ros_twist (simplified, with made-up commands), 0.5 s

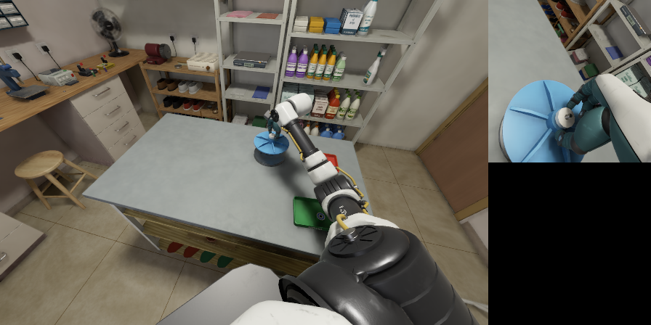R 534 -515 970, 0 0 -100, 97 -23 0, 22, tips 15 21 125, 15 73 126, 7 43 72, -10 40 62, -22 39 56. Base. Head -33 45. Camera 73 -51 1460, 57 -38 -73, -54 -84 1

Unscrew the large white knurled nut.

twist: {linear: {x: 0.000, y: 0.000, z: 0.000}, angular: {x: -0.01, y: -0.01, z: -1.87}}
gripper: {position: 0.022}
thumb: {thumb_x: 0.000, thumb_y: 0.000, thumb_z: 0.000}
index: {index_x: 0.000, index_y: 0.000, index_z: 0.000}
middle: {middle_x: 0.000, middle_y: 0.002, middle_z: 0.002}
ring: {ring_x: 0.000, ring_y: 0.000, ring_z: 0.005}
little: {little_x: 0.000, little_y: 0.001, little_z: 0.002}
cmd_vel: {linear: {x: 0.000, y: 0.000}, angular: {z: 0.000}}
head: {pan: 0.00, tilt: 0.00}
